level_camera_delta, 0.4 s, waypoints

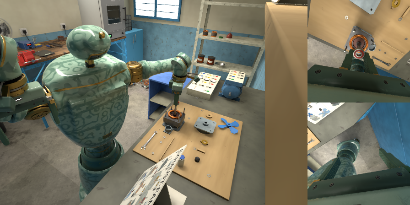R -323 317 327, 0 100 0, -72 0 -69, 110. L 134 464 710, 0 100 0, -26 0 -97, 30. Base. Camera 633, 2 56 83, 100 -3 0

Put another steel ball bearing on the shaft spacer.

R500500500 L500530500500500500496 B500500500
